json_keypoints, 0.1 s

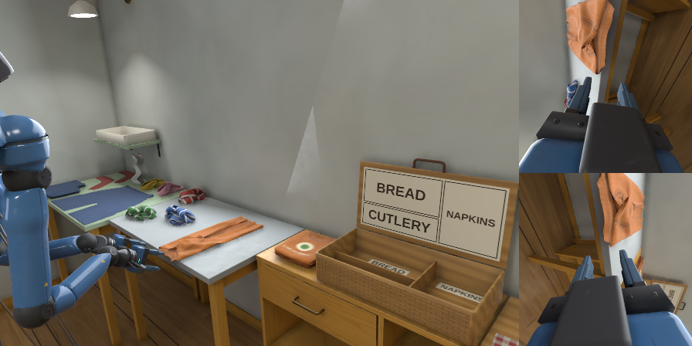R 477 -74 842, 87 8 -49, 48 5 87, 50. L 474 72 841, 87 -10 -48, -48 5 -88, 50. Base. Camera -140 -1339 1547, 67 70 -27, 71 -70 -7
{"right": {"points": [372.4, -83.1, 900.0, 459.8, -75.2, 810.9, 493.9, -71.9, 872.5]}, "left": {"points": [369.4, 83.4, 898.7, 457.1, 73.5, 810.1, 490.7, 69.9, 871.5]}, "base": [0.0, 0.0, 0.000]}

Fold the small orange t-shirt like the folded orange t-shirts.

{"right": {"points": [376.6, -81.2, 869.6, 473.4, -69.6, 791.2, 500.1, -66.5, 856.3]}, "left": {"points": [375.3, 82.9, 869.0, 471.8, 69.4, 790.7, 498.4, 65.8, 855.5]}, "base": [0.0, -0.1, 0.000]}
